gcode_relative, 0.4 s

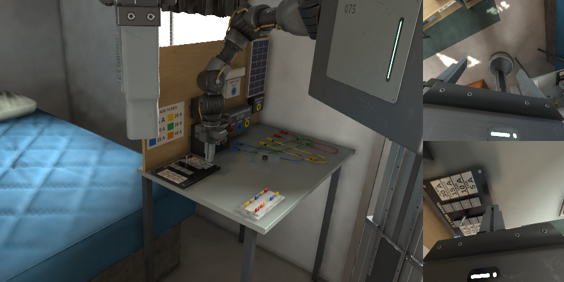R 256 -582 882, 0 0 -100, -60 80 1, 4. L 564 290 1371, 0 0 -100, 0 -100 0, 110. Base. Camera 581 582 1453, -25 -89 -38, -97 25 5

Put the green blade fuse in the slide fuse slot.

T1 G91 G1 X49.0 Y-74.0 Z-3.6 A0.0 B0.0 C0.0 S0.3
